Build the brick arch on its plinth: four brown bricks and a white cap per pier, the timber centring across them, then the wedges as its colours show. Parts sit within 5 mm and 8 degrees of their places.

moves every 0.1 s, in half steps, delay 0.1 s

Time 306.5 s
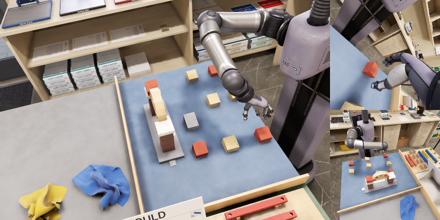C547 R570694408502599483599500514060t512503605i520575605m505575605r492534555e531636480

R548540482498474499500
R530530491
R517520495
hold
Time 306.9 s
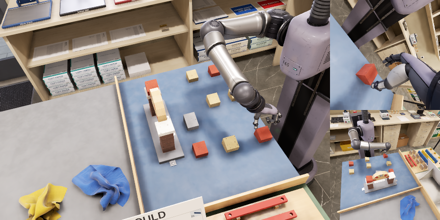C547 R576700406505598483597499525060t512503605i520575605m505575605r492534555e532639473

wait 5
R500500500
hold
hold
R500500500
hold
hold
R502524501500498503500
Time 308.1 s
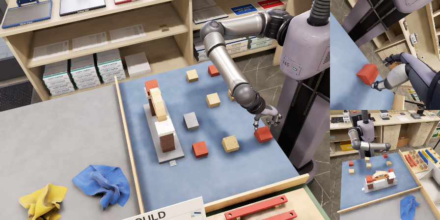C547 R576700406505598483597499525060t512503605i520575605m505575605r492534555e532640473

R499548502
R499564502
R500562500t500503500i500496500m500496500
R502546501t500511500i500488500m500488500
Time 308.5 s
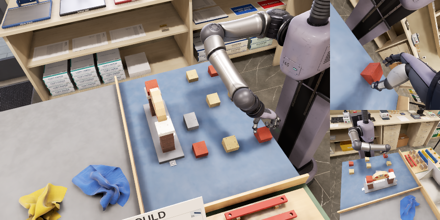C547 R576708406504598483597500526059t512503605i520575605m505575605r492534555e532644472

R503528500t500511500i500488500m500488500
R503512500t500510500i500488500m500488500
Rt500502500i500499500m500499500
Rt501512498i499496499m500496498r500500498
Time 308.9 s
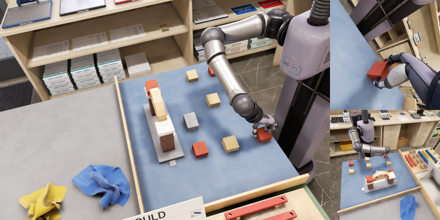C547 R576713407504598483597500526044t512508605i520565606m506566606r492534555e533645471

R498504499502500501500t502521496i499493498m499493497
Rt502522496i499490498m499490497r500500497
Rt502522496i499488498m500488497
Rr500500498
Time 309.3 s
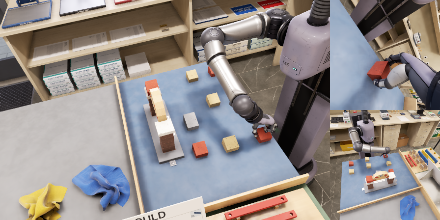C547 R576713406504599484597500526043t512511604i520566605m505566605r492534552e533645471

Rr500500498
Rt502522496r500500498
hold
Rr500500498
R500498500
R497482503
R491462508500502500500r500501499
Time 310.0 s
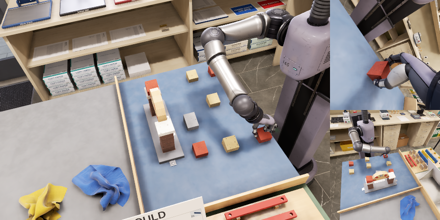C547 R575712407504599484597501526043t513511604i520566605m506566605r492534549e533645471

R473440524500512500500e487472551
R452426540500528500500
R435426548500548500500
R429430546500564500500r500501499
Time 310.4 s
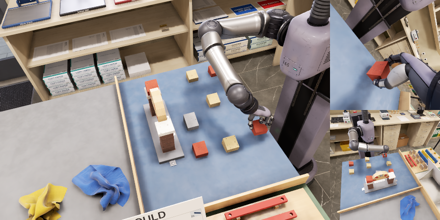C547 R568702412501599483599501512043t513511604i520566605m506566605r492535548e530639483

R430436536500572500500
R430438528500576500500
R430440523500578500500
R429440517500580500500e517468584
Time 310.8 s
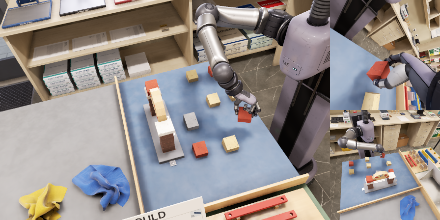C547 R555691418494599484595501468043t513511604i520566605m506566605r492536547e531632501

R426440512500580500500
R425440506499580502500
R426440502499580502500
R424440498499580502500
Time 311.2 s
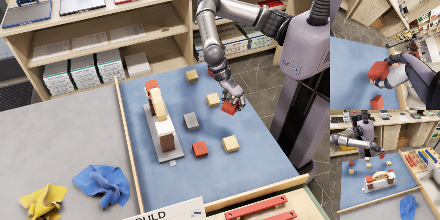C547 R540680420486598489565501424043t513511604i520566605m506566605r492536547e534626512

R424442492500580500500
R422444488500580500500e523450506
R421446482500578500500
R421446477499580502500
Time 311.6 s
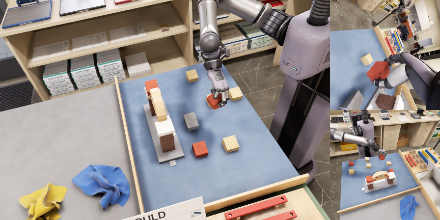C547 R528672418483598496529501404043t513511604i520566605m506566605r492536547e538617514

R422450472499580502500
R422452470499580502500
R421456464499580502500e531440430
R420460458499580502500e531446414
